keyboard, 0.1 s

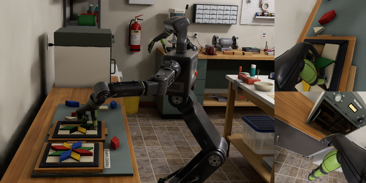R 161 354 2501, 1 100 0, -100 1 5, 96, tips 15 -12 123, 21 106 124, 4 106 125, -13 107 122, -28 104 102. L -208 582 1535, 0 100 -1, 77 -1 -64, 21, tips 17 -22 106, 17 -72 108, 6 -45 63, -10 -42 56, -22 -42 51. Base. Camera 615, 1 25 97, 100 -4 0

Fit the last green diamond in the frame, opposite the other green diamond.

-
